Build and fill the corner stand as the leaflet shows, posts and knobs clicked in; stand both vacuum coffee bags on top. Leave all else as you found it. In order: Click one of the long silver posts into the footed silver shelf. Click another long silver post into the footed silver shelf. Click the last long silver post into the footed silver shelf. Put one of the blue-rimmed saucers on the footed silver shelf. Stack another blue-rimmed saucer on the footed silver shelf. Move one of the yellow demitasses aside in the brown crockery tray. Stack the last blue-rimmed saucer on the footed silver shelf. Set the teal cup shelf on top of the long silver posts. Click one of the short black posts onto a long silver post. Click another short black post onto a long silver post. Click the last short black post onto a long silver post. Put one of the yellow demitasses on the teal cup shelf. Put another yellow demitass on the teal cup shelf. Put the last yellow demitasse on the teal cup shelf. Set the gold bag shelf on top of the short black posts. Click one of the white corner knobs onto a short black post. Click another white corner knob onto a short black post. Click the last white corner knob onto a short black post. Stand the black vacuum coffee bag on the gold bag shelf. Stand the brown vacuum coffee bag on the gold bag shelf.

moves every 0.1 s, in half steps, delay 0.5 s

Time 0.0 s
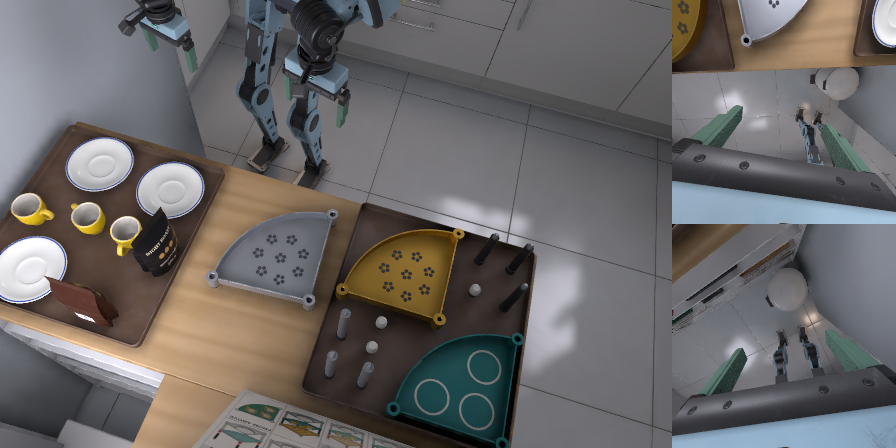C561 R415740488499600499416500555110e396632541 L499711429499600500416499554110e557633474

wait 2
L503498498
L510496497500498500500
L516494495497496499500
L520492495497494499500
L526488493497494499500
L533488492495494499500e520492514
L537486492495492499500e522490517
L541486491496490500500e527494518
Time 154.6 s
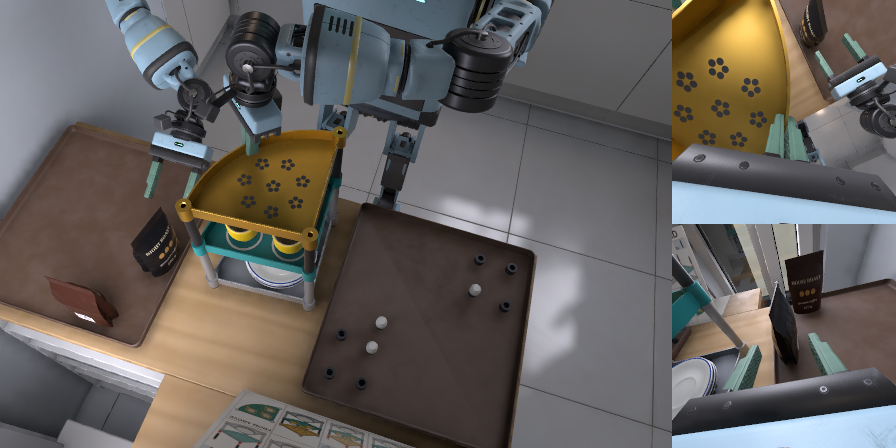C561 R426734385474542413404499529066e397683490 L472688387488599494450499586003e555639388

L500498500
L503476501
L509448501500500500518
L528436488499498503500
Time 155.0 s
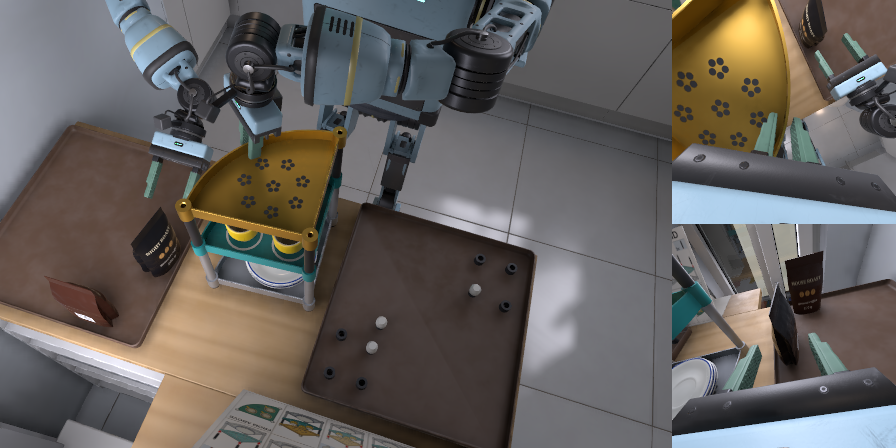C561 R426734385474542413404499529066e397683490 L472688387488599494450499586020e556640388

L549440470496498506500
L567450450493496509500e578472476
L576462440493494511500e592480473
L586478437493494511500e602492471
L588492443491494512500
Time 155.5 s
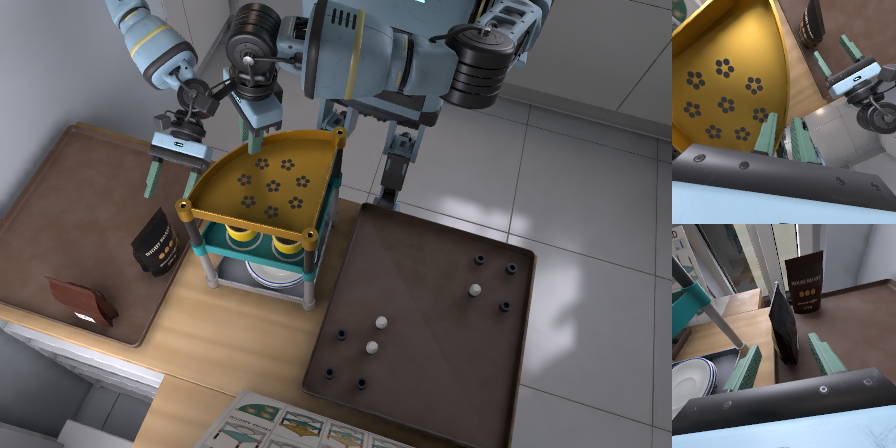C561 R426734385474542413404499529066e397683490 L473683387488599494450499586021e556637389

L589514453491494510500
L592534460491494510500
L588554472493494509500
L583566483495494508500e602536493
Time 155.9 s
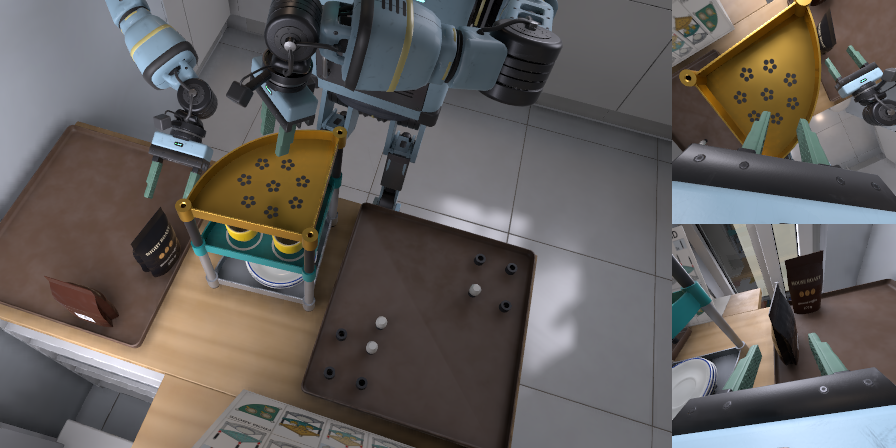C561 R426734385474542413404499529066e397683490 L486672378482598489447500585038e571632384

L579572488495496508500e596538501
L579572490495496508500e594544506
L578572491495496508500e591546512
L579576488496496506500
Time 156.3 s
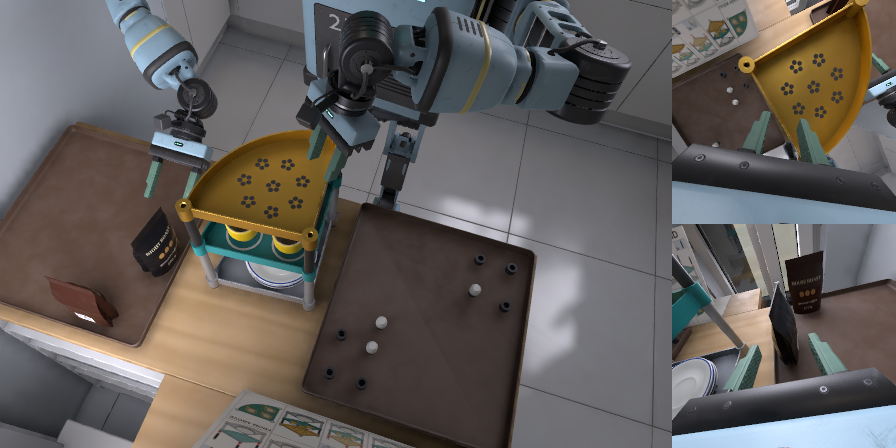C561 R426734385474542413404499529066e397683490 L505674367475595481443501582038e595635379

L579572488494496506500
L577570489495496508500
L579574490495494508500
L579572488495494508500
